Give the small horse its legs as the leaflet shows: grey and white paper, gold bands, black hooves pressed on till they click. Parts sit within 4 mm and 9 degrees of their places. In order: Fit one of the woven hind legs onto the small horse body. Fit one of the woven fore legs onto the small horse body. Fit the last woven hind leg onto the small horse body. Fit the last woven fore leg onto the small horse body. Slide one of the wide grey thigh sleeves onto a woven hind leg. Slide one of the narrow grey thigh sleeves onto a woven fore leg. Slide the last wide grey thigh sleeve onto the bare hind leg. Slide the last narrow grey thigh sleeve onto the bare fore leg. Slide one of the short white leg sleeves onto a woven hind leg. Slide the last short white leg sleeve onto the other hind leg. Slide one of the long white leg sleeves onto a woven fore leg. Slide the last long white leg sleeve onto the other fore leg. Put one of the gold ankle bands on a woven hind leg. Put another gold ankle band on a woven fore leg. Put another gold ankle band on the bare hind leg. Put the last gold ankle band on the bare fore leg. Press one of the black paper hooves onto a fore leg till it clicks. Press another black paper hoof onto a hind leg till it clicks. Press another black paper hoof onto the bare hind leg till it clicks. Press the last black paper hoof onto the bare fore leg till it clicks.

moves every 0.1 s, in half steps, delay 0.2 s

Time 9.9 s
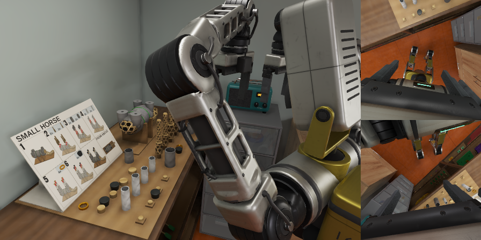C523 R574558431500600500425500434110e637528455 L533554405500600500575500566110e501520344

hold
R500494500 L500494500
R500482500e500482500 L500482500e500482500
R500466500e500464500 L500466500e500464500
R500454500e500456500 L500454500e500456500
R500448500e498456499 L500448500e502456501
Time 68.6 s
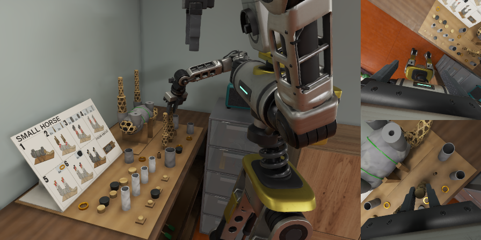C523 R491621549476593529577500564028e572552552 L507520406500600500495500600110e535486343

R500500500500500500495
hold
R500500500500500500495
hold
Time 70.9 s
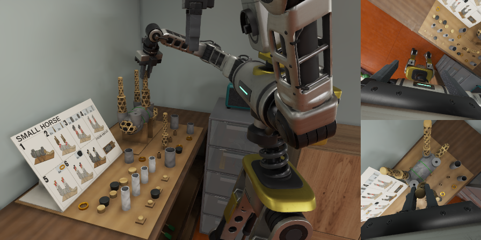C523 R456571533476593529577499564022e529542545 L507520406500600500495500600110e535486343

R486510494
hold
R500500500
hold
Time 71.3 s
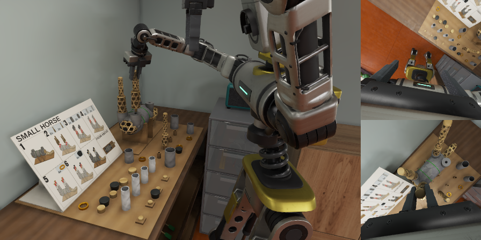C523 R449572530476593529577500564022e525541543 L507520406500600500495500600110e535486343

hold
R500502500
R500508500
R498512501
R498512501
R500510500
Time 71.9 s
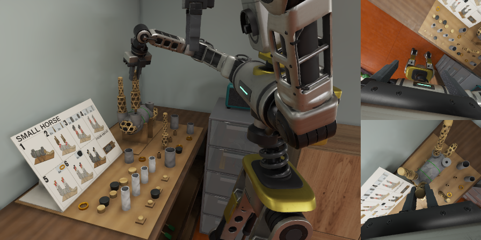C523 R449573530476593529577500564022e525542544 L507520406500600500495500600110e535486343

R500510500
R500512500
R500512500
R500512500
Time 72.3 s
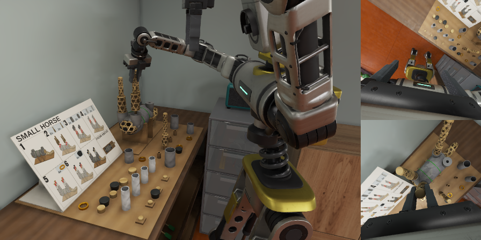C523 R449576530476593529577500564022e526543544 L507520406500600500495500600110e535486343

R500512500
R500512500
R500510500
R500510500
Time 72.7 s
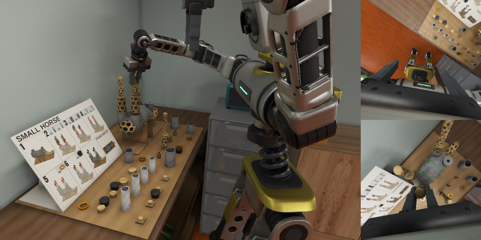C523 R449578530476593529577500564022e526543544 L507520406500600500495500600110e535486343

R502510499
R500508500
hold
R500502500
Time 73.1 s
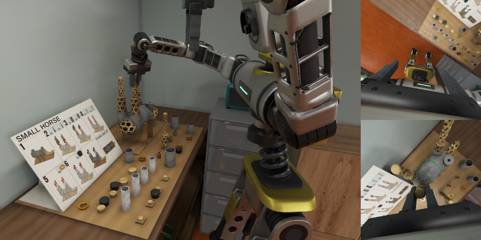C523 R449580530476593529577500564022e526544544 L507520406500600500495500600110e535486343

hold
R500502500498500501516
hold
hold
hold
